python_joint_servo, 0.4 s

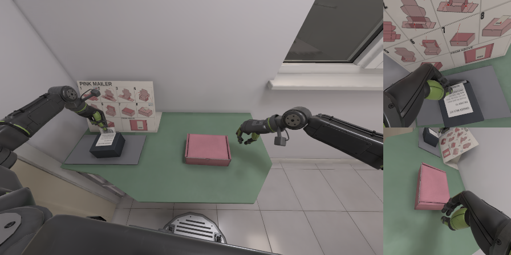R joints 77 57 -88 103 96 -48 -25, 472 -174 922, 0 0 -100, 42 91 0, 6, tips 15 36 124, 24 57 125, 6 57 125, -10 40 66, -22 39 60. L joints 59 69 -60 65 86 -74 20, 468 524 899, -35 -34 -87, -81 -35 46, 0, tips 15 -41 125, 16 -54 126, 6 -44 74, -10 -40 66, -21 -39 60. Torso joints 439. Base. Head 9 49. Camera 101 13 1405, 65 10 -75, 15 -99 0
right.servo_j([1.352, 0.997, -1.540, 1.804, 1.675, -0.841, -0.433])
right.gripper.move(0.006)
right.move_thumb(0.015, 0.036, 0.124)
right.move_index(0.024, 0.057, 0.125)
right.move_middle(0.006, 0.057, 0.125)
right.move_ring(-0.010, 0.040, 0.066)
right.move_little(-0.022, 0.039, 0.060)
left.servo_j([1.035, 1.213, -1.054, 1.130, 1.495, -1.300, 0.356])
left.gripper.move(0.000)
left.move_thumb(0.015, -0.041, 0.125)
left.move_index(0.016, -0.054, 0.126)
left.move_middle(0.006, -0.044, 0.074)
left.move_ring(-0.010, -0.040, 0.066)
left.move_little(-0.021, -0.039, 0.060)
torso.move(0.439)
base.move(0.000, 0.000, 0.000)
head.move(0.149, 0.849)

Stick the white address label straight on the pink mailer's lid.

right.move_thumb(0.015, 0.036, 0.125)
right.move_index(0.023, 0.057, 0.126)
right.move_little(-0.021, 0.039, 0.060)
left.servo_j([1.048, 1.310, -1.025, 1.274, 1.516, -1.362, 0.417])
left.move_thumb(0.017, -0.058, 0.118)
left.move_index(0.020, -0.037, 0.118)
left.move_middle(0.006, -0.044, 0.070)
left.move_ring(-0.010, -0.040, 0.061)
left.move_little(-0.021, -0.039, 0.057)
head.move(0.147, 0.849)
